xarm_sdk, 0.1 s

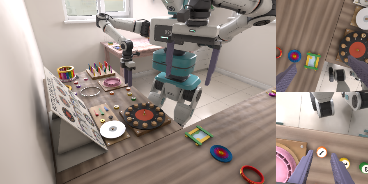R 305 -189 51, 0 0 -100, 35 94 0, 44. L 520 301 316, 0 0 -100, 9 -100 0, 128. Base. Camera 1020 494 537, -67 -56 -49, -64 77 1
right.set_servo_cartesian([304.6, -188.6, 51.3, 179.9, -0.3, 159.8])
right.set_gripper_position(292)
left.set_servo_cartesian([520.3, 300.7, 316.4, -180.0, 0.1, 5.1])
left.set_gripper_position(850)
base.move(0.0, 0.0, 0.0)

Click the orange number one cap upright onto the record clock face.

right.set_servo_cartesian([305.4, -189.1, 42.3, 180.0, 0.2, 159.8])
left.set_servo_cartesian([520.1, 300.5, 316.4, -180.0, 0.1, 5.1])
